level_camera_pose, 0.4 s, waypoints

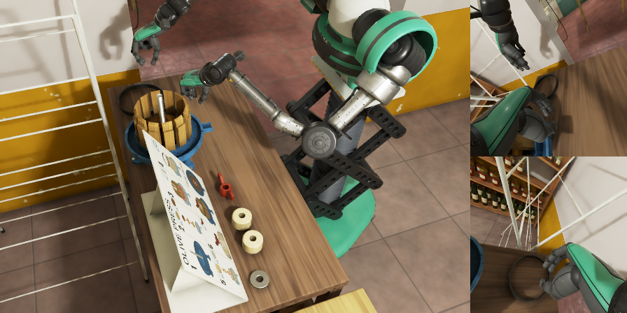R -265 841 1176, -2 99 -11, -100 -1 9, 20, tips 15 29 124, 23 65 125, 7 64 125, -10 40 66, -21 39 60. L -101 897 1062, -7 100 5, 76 8 -64, 16, tips 15 -31 124, 24 -62 125, 6 -62 125, -10 -41 65, -21 -39 59. Base. Camera 1018, 2 74 67, 100 -2 0
R434710544498599489400499509020t500500500i500500500m500500500r500500500l500500500 L475724515493600505576508436016t500500500i500500500m500500500r500500500l500500500 B500500500

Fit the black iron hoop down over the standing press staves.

R407740553491598482409500541020l500499500 L443740535481598509588520457020t500502500i500498500m500498500r500500501l500500501
